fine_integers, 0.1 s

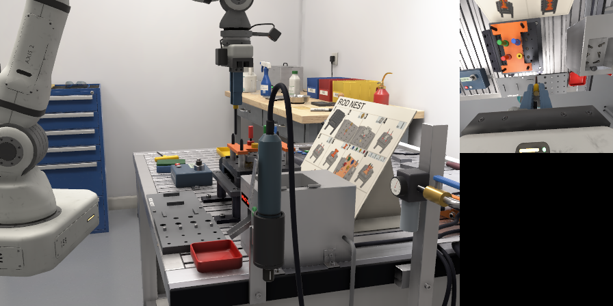R 540 96 1084, -1 0 -100, 33 -94 0, 11. Camera 627 -976 1190, -9 97 -21, 100 9 -1
53985,9626,108448,30937,5317,-97,1074

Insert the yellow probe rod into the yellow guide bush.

56715,13937,108944,30978,5332,-34,0
